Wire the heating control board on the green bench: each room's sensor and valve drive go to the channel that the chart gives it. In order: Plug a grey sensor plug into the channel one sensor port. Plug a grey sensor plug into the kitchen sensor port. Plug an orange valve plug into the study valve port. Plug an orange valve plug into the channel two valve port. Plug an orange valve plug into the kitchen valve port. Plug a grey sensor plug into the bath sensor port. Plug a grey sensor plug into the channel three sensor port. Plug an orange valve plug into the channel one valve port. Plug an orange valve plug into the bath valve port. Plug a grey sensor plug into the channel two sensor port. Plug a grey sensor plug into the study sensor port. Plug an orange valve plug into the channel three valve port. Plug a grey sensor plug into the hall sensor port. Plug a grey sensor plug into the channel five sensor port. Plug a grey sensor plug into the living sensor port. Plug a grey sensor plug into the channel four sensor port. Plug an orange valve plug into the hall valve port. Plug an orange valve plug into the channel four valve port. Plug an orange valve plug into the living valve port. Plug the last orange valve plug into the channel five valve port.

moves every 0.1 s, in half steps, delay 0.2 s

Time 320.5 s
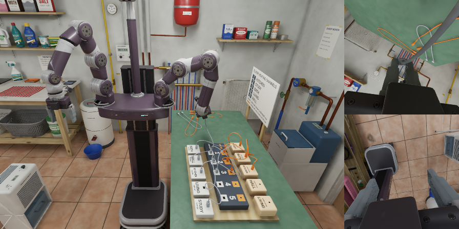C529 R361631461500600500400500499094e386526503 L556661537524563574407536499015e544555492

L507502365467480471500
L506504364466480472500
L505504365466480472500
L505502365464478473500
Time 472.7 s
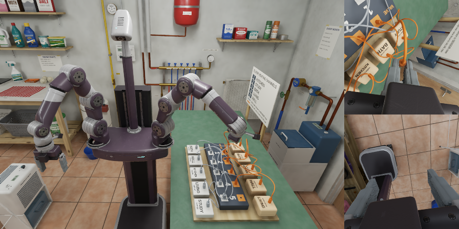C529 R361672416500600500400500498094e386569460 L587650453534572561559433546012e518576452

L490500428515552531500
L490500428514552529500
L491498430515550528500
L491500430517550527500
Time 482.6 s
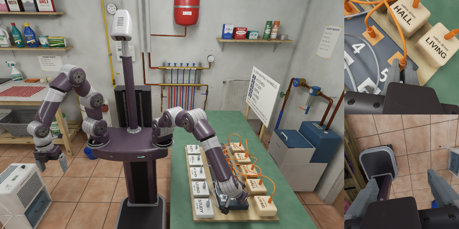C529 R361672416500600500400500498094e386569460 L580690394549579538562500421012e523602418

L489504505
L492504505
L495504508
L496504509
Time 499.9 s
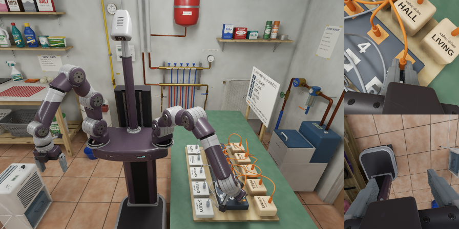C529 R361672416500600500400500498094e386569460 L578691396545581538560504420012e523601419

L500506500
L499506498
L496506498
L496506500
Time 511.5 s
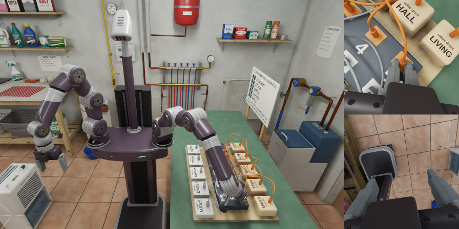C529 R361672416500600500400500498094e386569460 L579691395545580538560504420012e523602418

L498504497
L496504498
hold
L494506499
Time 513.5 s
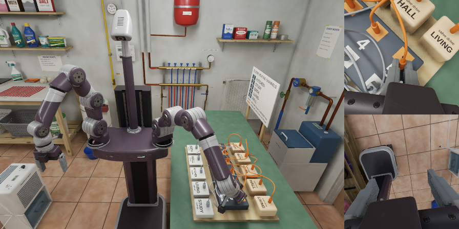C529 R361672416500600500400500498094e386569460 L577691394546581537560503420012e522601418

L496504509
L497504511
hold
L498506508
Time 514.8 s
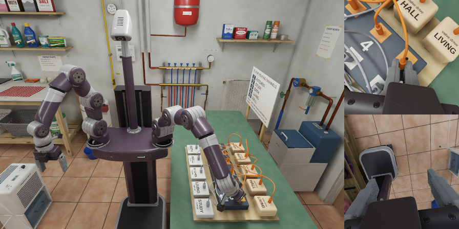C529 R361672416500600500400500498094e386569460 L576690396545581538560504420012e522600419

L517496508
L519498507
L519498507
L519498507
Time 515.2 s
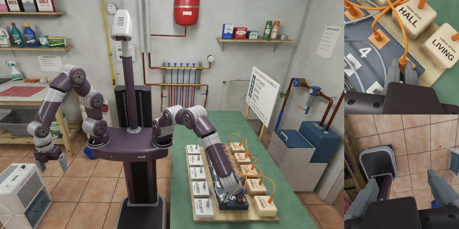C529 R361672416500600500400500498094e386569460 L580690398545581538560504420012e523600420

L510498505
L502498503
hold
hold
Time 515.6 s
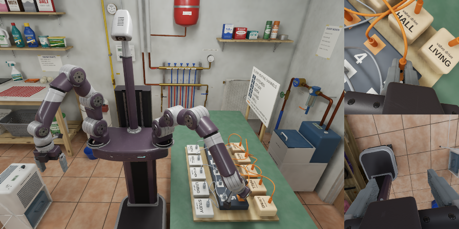C529 R361672416500600500400500498094e386569460 L583690399545581538560504420012e525600421

hold
L498498501
L499500498
hold
L499500498
hold
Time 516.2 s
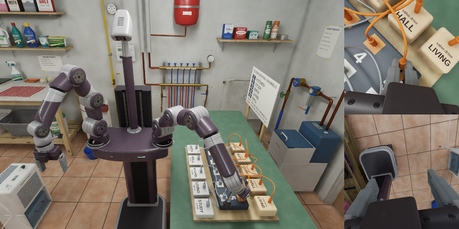C529 R361672416500600500400500498094e386569460 L583690398545581538560504420012e525601421

L498498501
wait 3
L498498501
hold
L497500499
L496502500
L496504500
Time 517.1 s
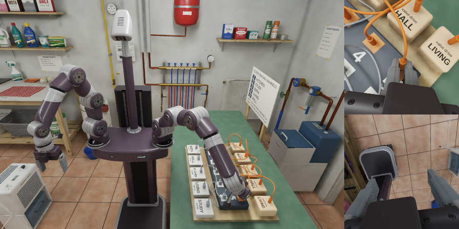C529 R361672416500600500400500498094e386569460 L583690398545581538560504420012e525601420

L499498503
hold
hold
hold
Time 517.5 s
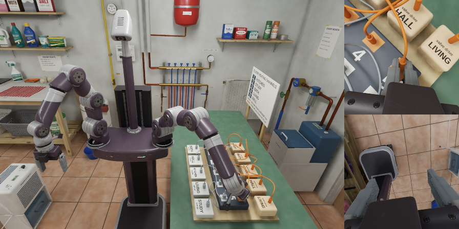C529 R361672416500600500400500498094e386569460 L582691397545581538560504420012e525601420

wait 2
L498494501506496491500
L496492500513494483500
L496494500515494479500
L496496500514494477500
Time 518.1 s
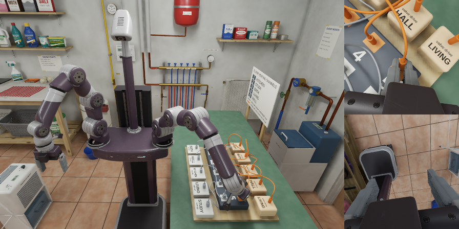C529 R361672416500600500400500498094e386569460 L582690397546579539561504421012e525602419

L496498500516494476500
L494498499517494478500
L494498499515492479500
L496498500513494480500
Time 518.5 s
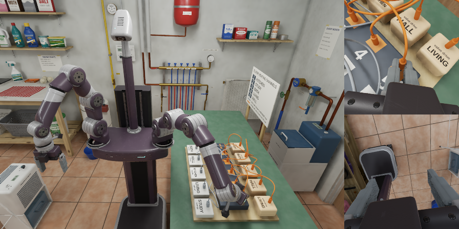C529 R361672416500600500400500498094e386569460 L582690397556566550565502424012e522607414

L498498501510496486500
hold
hold
hold
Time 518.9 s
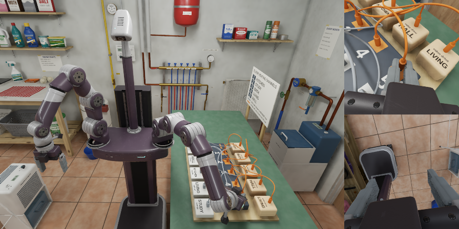C529 R361672416500600500400500498094e386569460 L581690397562553558569500427012e521614409

hold
hold
L498498504
hold
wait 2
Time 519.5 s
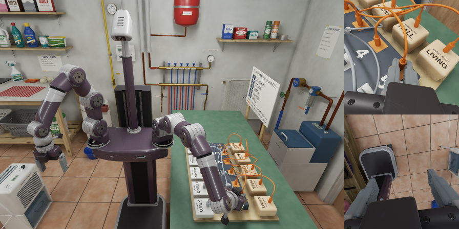C529 R361672416500600500400500498094e386569460 L581690397562553558569500427012e521615409

L498500501
L497500499
L499500498
hold
hold
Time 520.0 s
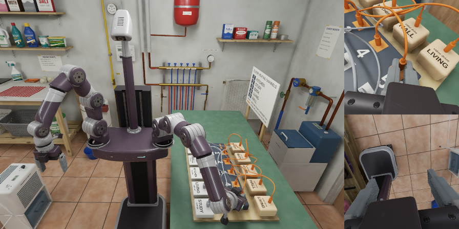C529 R361672416500600500400500498094e386569460 L581690397562553559569500427012e521615409

hold
L497500502
hold
L497502499
L498502501
L498504501
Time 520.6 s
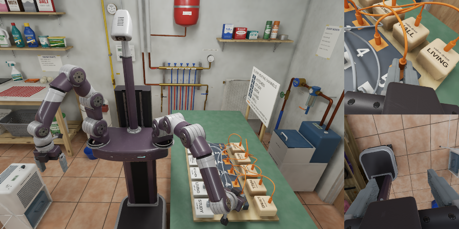C529 R361672416500600500400500498094e386569460 L581690396562553558569500427012e521615409

L498498501
hold
hold
hold
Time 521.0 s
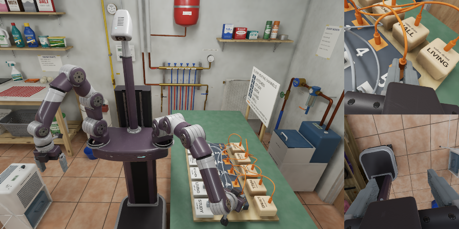C529 R361672416500600500400500498094e386569460 L581691396562552559569500427012e521616409

hold
hold
L496498500
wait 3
L496500500
L496502500
L496504500
L496506500
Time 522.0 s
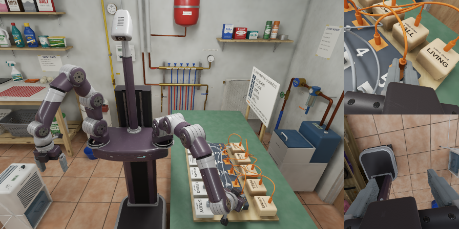C529 R361672416500600500400500498094e386569460 L581691396562552559569500427012e521616409

L496506500
L496508500
L496508500
hold
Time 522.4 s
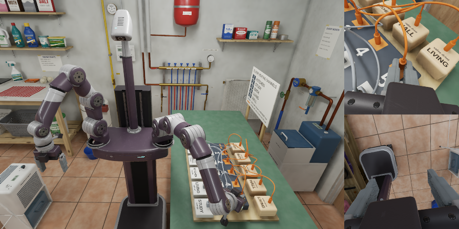C529 R361672416500600500400500498094e386569460 L581691396562552559569500427012e521616408

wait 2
L494506502
L492508503
L492510503
L492512503498500504500
hold
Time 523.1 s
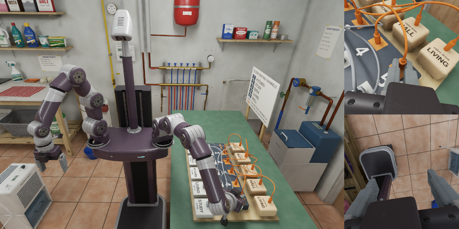C529 R361672416500600500400500498094e386569460 L581691396563551558568499427012e521616408

hold
L495508503
L497508502
hold
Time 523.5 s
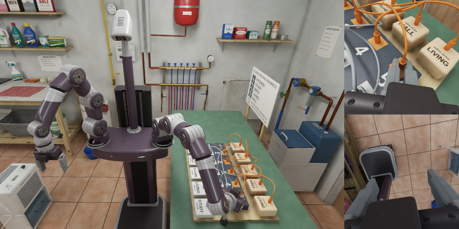C529 R361672416500600500400500498094e386569460 L581692396563551558568499427012e520616408

hold
L497504502
L496500500
hold
hold
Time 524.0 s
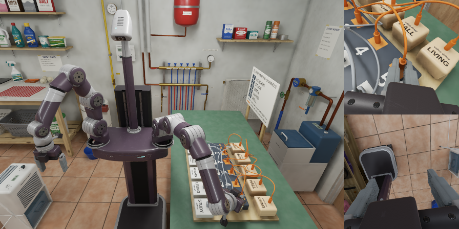C529 R361672416500600500400500498094e386569460 L581692396563552558568499427012e521616408

hold
L496498500
L497498502499500503510
L497498502499500503505
L498496501
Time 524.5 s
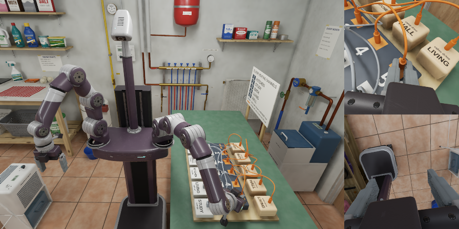C529 R361672416500600500400500498094e386569460 L581692396562552558568500427012e521616408

L499490503
L499486503
hold
hold
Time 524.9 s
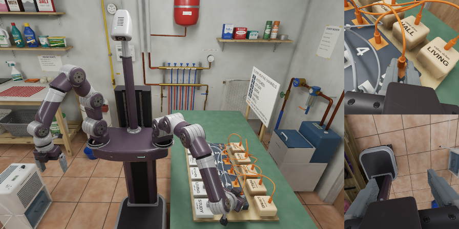C529 R361672416500600500400500498094e386569460 L580691396562553558568500427017e521615409

hold
L499496503500500500483
hold
L499498503
hold
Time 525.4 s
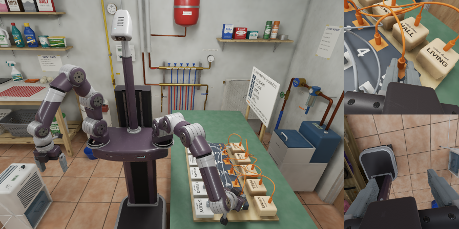C529 R361672416500600500400500498094e386569460 L580690396562553558568500427015e520614409

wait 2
L499500503
L499502503
L499506503
L499508503
L502512503
L503514505
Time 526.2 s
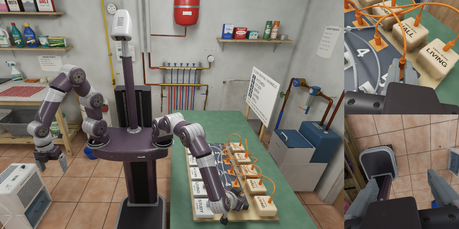C529 R361672416500600500400500498094e386569460 L580690396562553558568500427011e520615409

L503516505
L503518505
L503520505
L501502502498500501500
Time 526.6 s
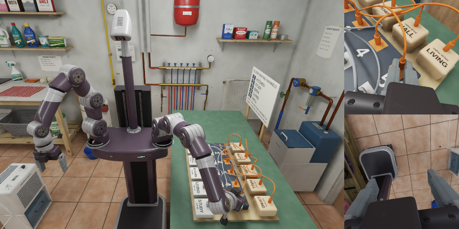C529 R360672416500600500400500498094e386569460 L581690396563552558568500427012e521616409

L500502500499500503500
hold
hold
hold
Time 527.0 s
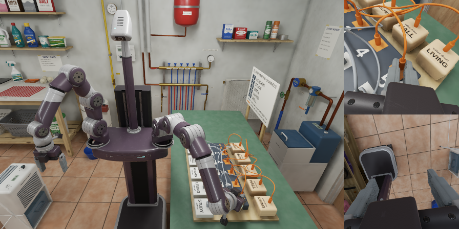C529 R361672416500600500400500498094e386569460 L581690396563551559568500427011e521616409

hold
L497502499505500497500
L494504499511500491500
hold
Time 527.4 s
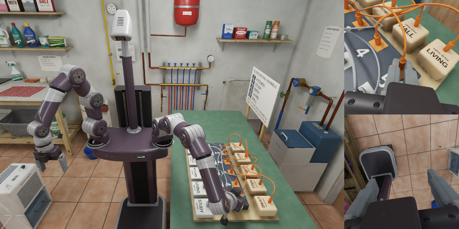C529 R361672416500600500400500498094e386569460 L581690396562551559569500427011e521616408

L497504499502500499500
hold
hold
hold
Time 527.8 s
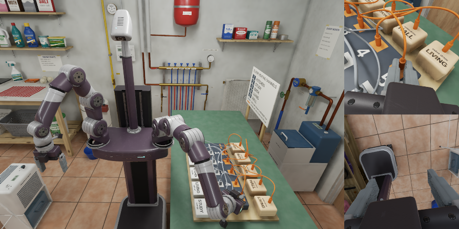C529 R361672416500600500400500498094e386569460 L580690396565545562569501427012e520619407

L498506501
L499510503
L499512503
L502514503
L502518503
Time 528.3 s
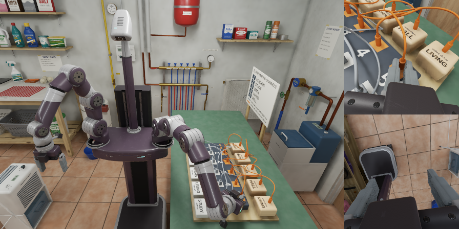C529 R361672416500600500400500498094e386569460 L580690396565544562569500427011e520620406

L502518503
L502514503
L502516503
L503518505
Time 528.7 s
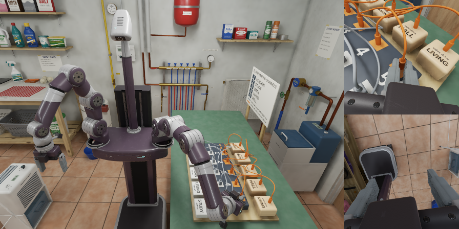C529 R361672416500600500400500498094e386569460 L580691396565544562569500427011e520621406

L503520505
hold
hold
L501502502498500504500
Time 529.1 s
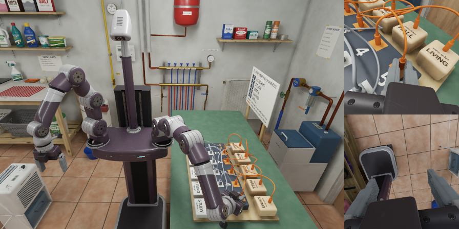C529 R360672416500600500400500498094e386569460 L580691396566543562569500427012e520621406

hold
hold
hold
hold
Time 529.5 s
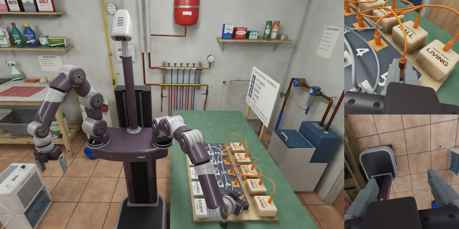C529 R361672416500600500400500498094e386569460 L580691396565544562569500427011e520621406

hold
L501498502500500500500
hold
hold
hold
L499498503
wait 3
L499498503500500500516
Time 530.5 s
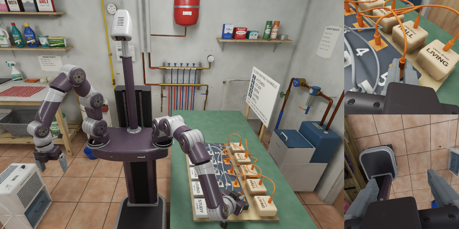C529 R361672416500600500400500498094e386569460 L580691396565544562569500427011e520620406

hold
hold
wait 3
L493494497
L476472480499500503500
